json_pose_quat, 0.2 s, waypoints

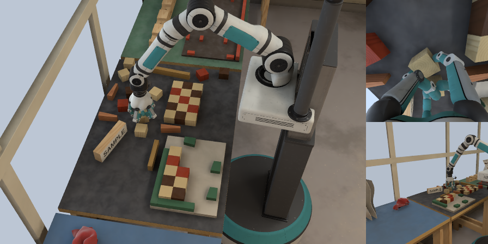R 609 112 36, 0 0 -100, -51 86 0, 39, tips 0 28 100, 31 -9 150, 16 22 109, -16 22 109, -30 -9 150. Base. Camera 96 1303 1467, 17 -63 -76, -97 -25 -1
{"arm": {"position": [0.609, 0.112, 0.036], "rotation": [0.002, 0.263, -0.965, 0.002], "gripper": 0.039, "thumb": [0.000, 0.028, 0.100], "index": [0.031, -0.009, 0.150], "middle": [0.016, 0.022, 0.109], "ring": [-0.016, 0.022, 0.109], "little": [-0.030, -0.009, 0.150]}, "base": [0.000, 0.000, 0.000]}

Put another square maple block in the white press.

{"arm": {"position": [0.609, 0.112, 0.057], "rotation": [0.001, 0.263, -0.965, 0.001], "index": [0.022, -0.008, 0.148], "little": [-0.021, -0.008, 0.147]}}
